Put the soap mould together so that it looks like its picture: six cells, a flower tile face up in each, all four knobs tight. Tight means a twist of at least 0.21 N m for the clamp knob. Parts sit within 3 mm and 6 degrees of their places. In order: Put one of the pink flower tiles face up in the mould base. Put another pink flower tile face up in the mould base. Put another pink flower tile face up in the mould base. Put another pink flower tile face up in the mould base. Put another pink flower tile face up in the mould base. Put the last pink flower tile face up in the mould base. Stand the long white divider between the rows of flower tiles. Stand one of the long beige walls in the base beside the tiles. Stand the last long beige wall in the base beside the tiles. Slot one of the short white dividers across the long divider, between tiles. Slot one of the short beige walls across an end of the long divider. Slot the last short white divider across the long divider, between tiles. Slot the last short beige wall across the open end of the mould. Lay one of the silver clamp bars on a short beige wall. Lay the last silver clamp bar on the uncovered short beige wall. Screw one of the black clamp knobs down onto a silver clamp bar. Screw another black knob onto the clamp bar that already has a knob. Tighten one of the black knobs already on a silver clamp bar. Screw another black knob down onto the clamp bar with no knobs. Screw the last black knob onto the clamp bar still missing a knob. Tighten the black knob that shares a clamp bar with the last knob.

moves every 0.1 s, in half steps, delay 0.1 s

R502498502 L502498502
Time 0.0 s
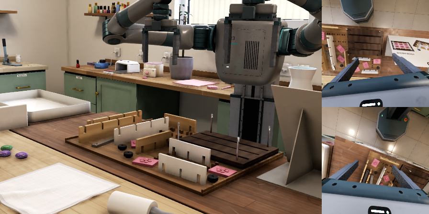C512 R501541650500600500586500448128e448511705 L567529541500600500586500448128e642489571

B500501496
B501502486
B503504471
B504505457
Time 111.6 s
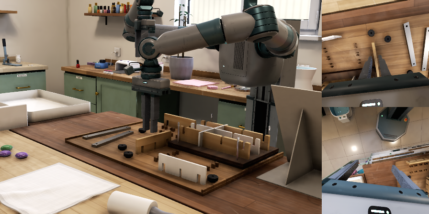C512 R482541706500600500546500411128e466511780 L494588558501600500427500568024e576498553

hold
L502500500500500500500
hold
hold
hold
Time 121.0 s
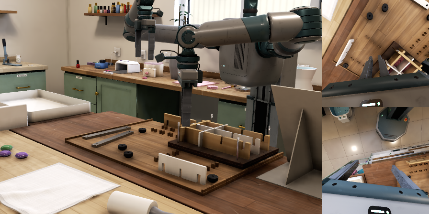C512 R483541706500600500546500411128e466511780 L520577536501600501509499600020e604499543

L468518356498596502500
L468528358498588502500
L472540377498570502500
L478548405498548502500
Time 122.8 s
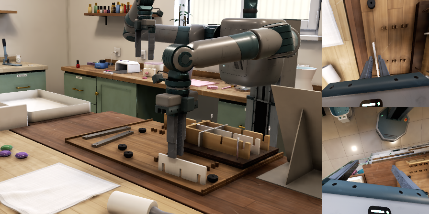C512 R482541706500600500546500411128e466511780 L513591505500600500565500576020e587511546

L502540502
L502528502
L502516502
hold
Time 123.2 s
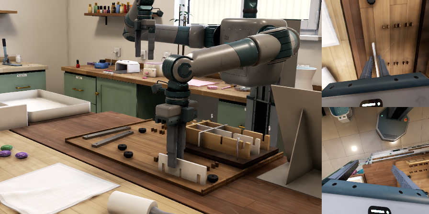C512 R482541706500600500546500411128e466511780 L513597505500600500564500577020e586514546

hold
hold
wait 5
L501496504500500500480
hold
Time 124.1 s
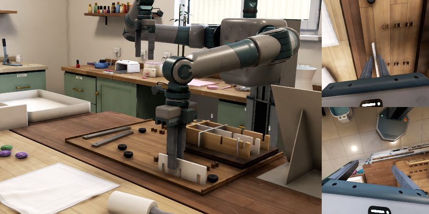C512 R482541706500600500546500411128e466511780 L513598505500600500564500577012e586515546

hold
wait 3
L502492502
L502482502
L503464503
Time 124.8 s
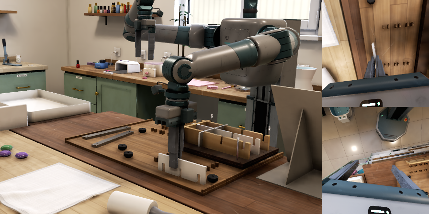C512 R482541706500600500546500411128e466511780 L513597506500600500564500577005e587514546

L507444506e504470501
L517418518500490500500e526454495
L532396534500472500500e547436490
L551388556500448500500e578436482
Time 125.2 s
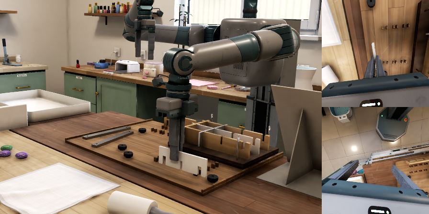C512 R482541706500600500546500411128e466511780 L514589507500600500562500578005e591508545

L575398576500426500500e603440480
L590420594502408500500
L598446602502398500500
L602468606504392499500
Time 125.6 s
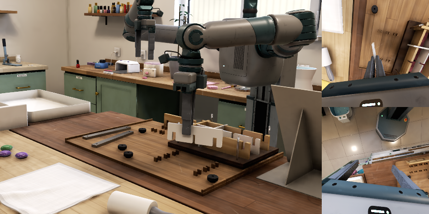C512 R483541706500600500546500411128e466511780 L523575516499600499534501594005e605500542

L603484609502388498500
L605494611502388498500
L608504614502390498500e602510500
L608512614502398498500
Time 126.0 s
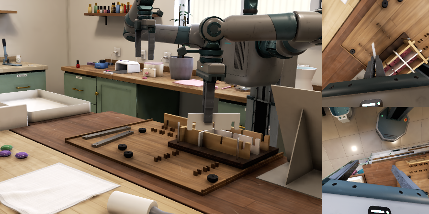C512 R482541706500600500546500411128e466511780 L538571532499600499476501597005e624499541

L597520601504418499500
L578526583502440498500
L553528557502464498500
L533528538502480498500
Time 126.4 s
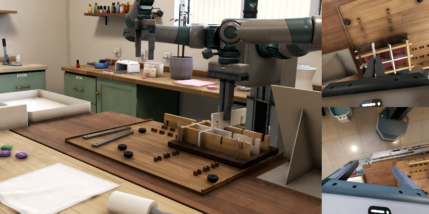C512 R483541706500600500546500411128e466511780 L555574549500600499431500573005e641503541

L518522522
L510516512
hold
hold
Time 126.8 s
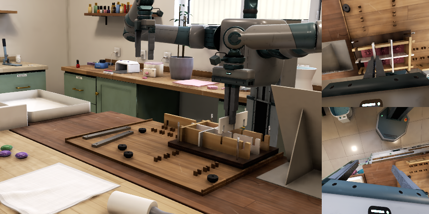C512 R482541706500600500546500411128e466511780 L558578552500600500427500568005e642505541

hold
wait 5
L502510502
L502522500
L502534500
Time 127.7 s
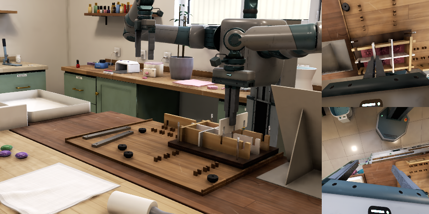C512 R482541706500600500546500411128e466511780 L558580552500600501427500568005e642505541

L500538500
L502536502
L502532502
L502528502
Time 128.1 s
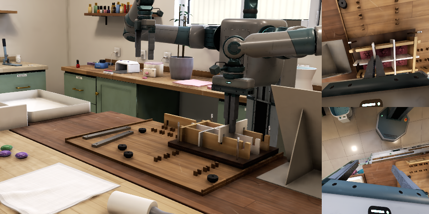C512 R482541706500600500546500411128e466511780 L558586552500600501427500568005e642507541

L502526502e492502498
L502520502e494496499
L500516502
L502512502
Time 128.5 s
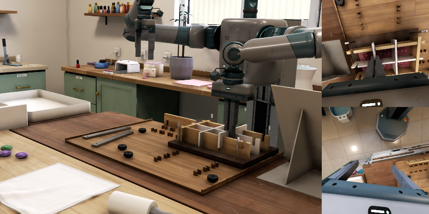C512 R482541706500600500546500411128e466511780 L558589552500600501427500568005e641508541

L500510502
L502512502
L502512502
L502510502
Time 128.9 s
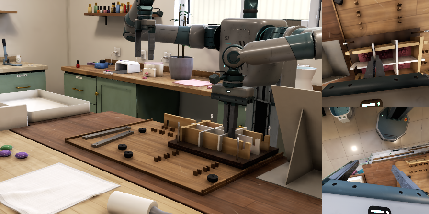C512 R482541706500600500546500411128e466511780 L558592552500600500427500568005e641508541

hold
hold
hold
L502500502500502500519
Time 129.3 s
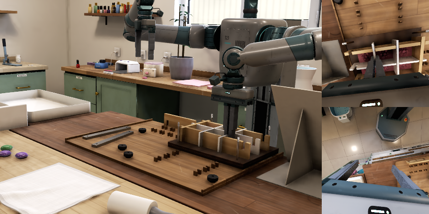C512 R483541706500600500546500411128e466511780 L558593552500600500427500568005e641508541

hold
L502498502
hold
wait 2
L502490502
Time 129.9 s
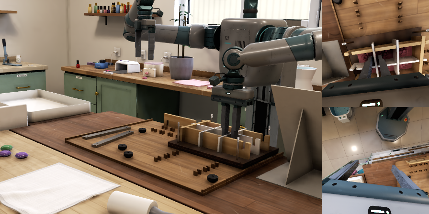C512 R483541706500600500546500411128e466511780 L558593552500600500428500569024e641508541

L502476502
L499456504
L498436508
L491424525500506500500
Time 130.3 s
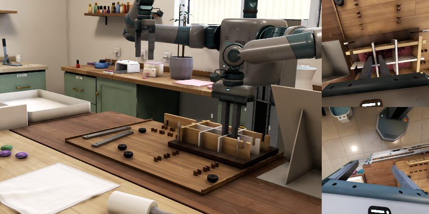C512 R482541706500600500546500411128e466511780 L558589552500600500428500569024e641508541

L478422553500520500500
L462434588500540500500
L447450619500564500500e413450497
L440468640500582500500
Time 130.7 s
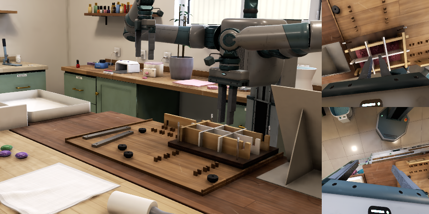C512 R483541706500600500546500411128e466511780 L553577563500600500441500580024e635502541

L436480652500598500500
L435490656500606500500
L433496657500614500500e342466520
L433504657502614498500e333470531
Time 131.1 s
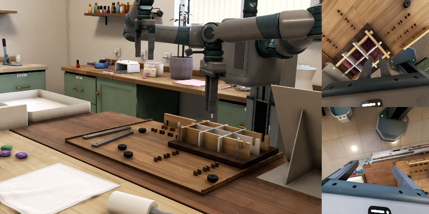C512 R482541706500600500546500411128e466511780 L544575584500600499484501599024e620496541

L433508657502612500500e331474543
L435518654502604500500e331484553
L436530652502594500500
L444544633502576500500
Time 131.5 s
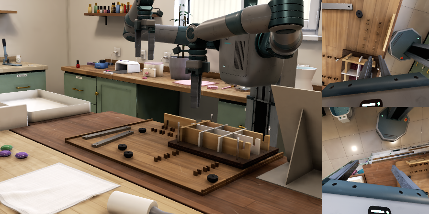C512 R482541706500600500546500411128e466511780 L532577611500600499548501588024e587491549

L456556605502554500500
L470556571502532500500
L485546540
L494532517502506502500
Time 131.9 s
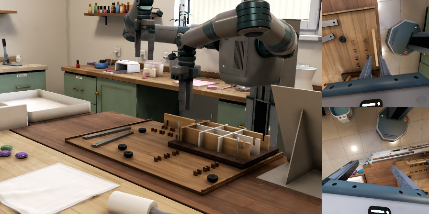C512 R482541706500600500546500411128e466511780 L526586625501600499568500573024e570496557

L501518506
L502510502
hold
hold
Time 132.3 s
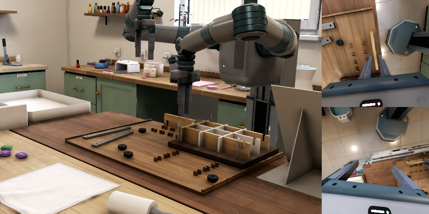C512 R482541706500600500546500411128e466511780 L526588625500600500569500573024e569497557

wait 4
L502498498
hold
hold
hold
L502512498
L503524497e498512498
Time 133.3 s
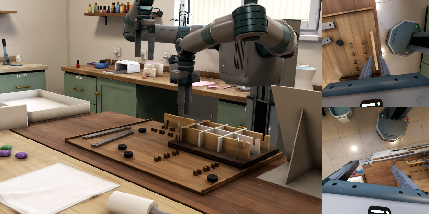C512 R482541706500600500546500411128e466511780 L526588625500600500569500573024e570498557

L505540497
L504546499
L502542500
L502530500
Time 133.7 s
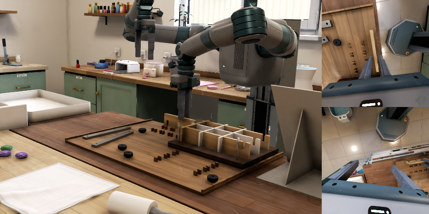C512 R482541706500600500546500411128e466511780 L526594625500600500569500573024e569502556

L502518500
hold
hold
hold
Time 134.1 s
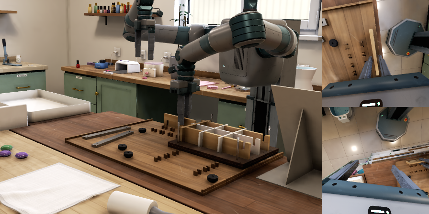C512 R482541706500600500546500411128e466511780 L526598625500600500568500573024e568503556

hold
L502498500500500500476
hold
hold
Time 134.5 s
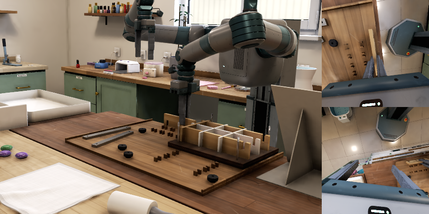C512 R482541706500600500546500411128e466511780 L526598625500600500568500573009e568503556

hold
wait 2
L502492500
L502482500
L502464498
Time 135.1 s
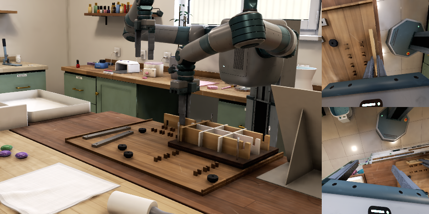C512 R482541706500600500546500411128e466511780 L526597625500600500568500573009e568503556

L505440495
L511412486500496500500e533444491
L523384472500488498500e557428482
L537372451500474498500e586424472
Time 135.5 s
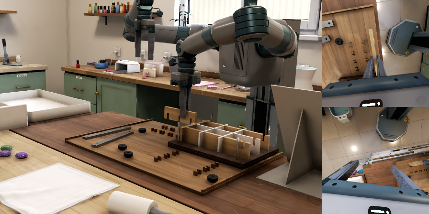C512 R482541706500600500546500411128e466511780 L527585623500600500567500574009e573495555

L552372430500458498500e613434463
L567388408500444500500e639452457
L579410392500432500500e655472454
L588432380500424500500e667492457
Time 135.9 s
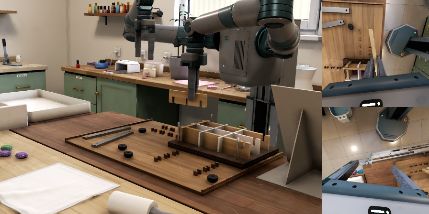C512 R482541706500600500546500411128e466511780 L536567610500600500545500589009e593486549

L592452371500416498500
L595470365498412498500
L598484364498410498500
L598494364498410498500
